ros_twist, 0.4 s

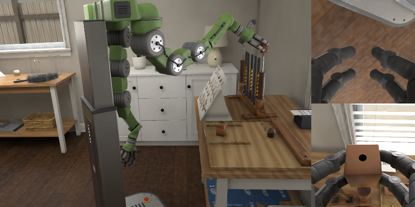R 814 -112 1187, 74 -37 -57, -44 -90 0, 35, tips 18 -25 145, 18 26 145, -18 25 146, -18 -26 146. L 75 288 459, -36 -2 -93, -88 -33 34, 20, tips 18 18 146, 18 -18 146, -18 -18 146, -18 18 146. Base. Camera -378 -1292 1402, 38 87 -31, 91 -42 -5

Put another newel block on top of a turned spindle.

right_twist: {linear: {x: -0.001, y: 0.000, z: -0.022}, angular: {x: 0.00, y: 0.00, z: 0.00}}
right_gripper: {position: 0.020}
right_thumb: {thumb_x: 0.000, thumb_y: 0.000, thumb_z: 0.000}
right_index: {index_x: 0.000, index_y: 0.000, index_z: 0.000}
right_middle: {middle_x: 0.000, middle_y: 0.000, middle_z: 0.000}
right_ring: {ring_x: 0.000, ring_y: 0.000, ring_z: 0.000}
left_twist: {linear: {x: 0.000, y: 0.000, z: 0.000}, angular: {x: 0.00, y: 0.00, z: 0.00}}
left_gripper: {position: 0.020}
left_thumb: {thumb_x: 0.000, thumb_y: 0.000, thumb_z: 0.000}
left_index: {index_x: 0.000, index_y: 0.000, index_z: 0.000}
left_middle: {middle_x: 0.000, middle_y: 0.000, middle_z: 0.000}
left_ring: {ring_x: 0.000, ring_y: 0.000, ring_z: 0.000}
cmd_vel: {linear: {x: 0.000, y: 0.000}, angular: {z: 0.000}}
